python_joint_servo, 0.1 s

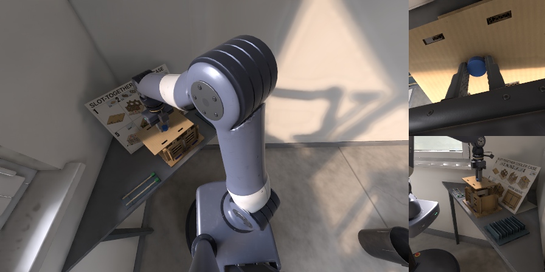R joints -43 30 83 0 68 -1, 390 310 980, -1 0 -100, 69 -72 -1, 28. Torso joints 474. Base. Camera 10 151 1486, 54 -3 -84, -5 -100 0
arm.servo_j([-0.750, 0.519, 1.446, 0.006, 1.183, -0.013])
arm.gripper.move(0.028)
torso.move(0.474)
base.move(0.000, 0.000, 0.000)

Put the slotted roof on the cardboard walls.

arm.servo_j([-0.684, 0.515, 1.462, -0.001, 1.173, -0.076])
arm.gripper.move(0.000)
